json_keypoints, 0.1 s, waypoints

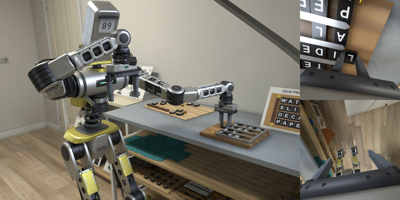R 385 -120 307, 0 0 -100, 0 -100 0, 110. L 469 503 36, 0 0 -100, -100 1 0, 33. Base. Camera 1125 -717 519, -69 68 -24, 71 70 -4
{"right": {"points": [385.0, -120.1, 427.0, 385.2, -55.0, 307.0, 385.1, -185.0, 306.9]}, "left": {"points": [469.2, 502.9, 156.4, 442.7, 503.4, 36.5, 495.6, 503.0, 36.4]}, "base": [0.0, 0.0, 0.000]}

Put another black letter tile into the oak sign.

{"right": {"points": [385.6, -120.7, 426.7, 385.7, -55.6, 306.7, 385.5, -185.6, 306.7]}, "left": {"points": [496.0, 502.6, 154.4, 474.1, 503.0, 34.5, 517.1, 502.9, 34.4]}, "base": [0.1, -0.1, 0.000]}
